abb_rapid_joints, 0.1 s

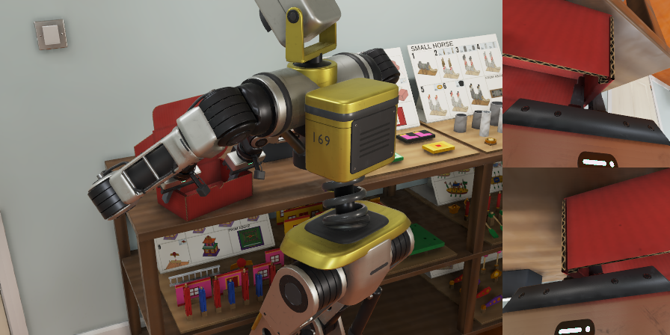R joints 44 34 -75 111 18 -81 75, 457 -107 26, 56 -1 -83, 2 100 0, 9. L joints 46 36 -75 112 20 -79 72, 468 113 41, 58 -1 -82, 2 100 0, 9. Torso joints 393. Base. Camera -781 866 718, 71 -59 -38, -66 -75 -4
T_ROB_R: MoveAbsJ [44.1,33.9,-74.7,110.7,18.3,-81.4,74.6], vmax, fine, tool0;
T_ROB_R: g_MoveTo 9.1;
T_ROB_L: MoveAbsJ [46.5,36.0,-74.6,111.8,20.4,-79.4,72.2], vmax, fine, tool0;
T_ROB_L: g_MoveTo 8.8;
Set_torso [392.5];
Set_base [0.0,0.0,0.0];

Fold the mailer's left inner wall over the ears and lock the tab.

T_ROB_R: MoveAbsJ [43.8,33.9,-75.1,110.4,16.8,-80.6,75.1], vmax, fine, tool0;
T_ROB_R: g_MoveTo 0.0;
T_ROB_L: MoveAbsJ [45.8,35.4,-75.1,110.5,19.6,-78.7,72.2], vmax, fine, tool0;
T_ROB_L: g_MoveTo 8.9;
